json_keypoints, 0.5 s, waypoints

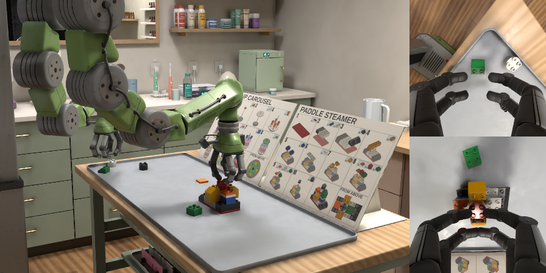R 510 -62 898, 0 0 -100, -1 100 0, 16, tips 18 -16 132, 18 16 131, -18 6 130, -18 -5 130. L 318 432 879, 1 -1 -100, 76 65 0, 32, tips 19 24 130, 18 -24 130, -18 -24 131, -18 24 131. Base. Camera -249 -1289 1348, 48 85 -21, 87 -49 0
{"right": {"points": [509.4, -62.4, 1018.1, 509.8, -80.5, 898.1, 509.5, -44.4, 898.1], "thumb": [18.1, -16.1, 131.6], "index": [18.4, 16.0, 130.9], "middle": [-18.4, 5.9, 130.2], "ring": [-18.4, -4.7, 129.8]}, "left": {"points": [317.3, 433.0, 999.3, 337.7, 449.4, 879.4, 298.2, 415.4, 879.3], "thumb": [18.5, 24.0, 130.5], "index": [18.4, -24.2, 130.1], "middle": [-18.4, -23.8, 130.6], "ring": [-18.4, 23.9, 130.7]}, "base": [0.0, 0.0, 0.000]}

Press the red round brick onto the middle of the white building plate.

{"right": {"points": [509.3, -62.2, 1012.1, 509.7, -73.4, 892.1, 509.5, -51.5, 892.1], "thumb": [18.2, -6.6, 126.2], "index": [18.4, 1.9, 123.0], "middle": [-18.4, -6.4, 122.5], "ring": [-18.4, 7.2, 122.2]}, "left": {"points": [317.0, 432.2, 999.9, 337.4, 448.7, 880.0, 297.8, 414.6, 879.9], "thumb": [18.5, 24.6, 129.9], "index": [18.4, -24.6, 130.2], "middle": [-18.4, -23.9, 130.5], "ring": [-18.4, 24.0, 130.6]}, "base": [0.0, 0.1, 0.000]}
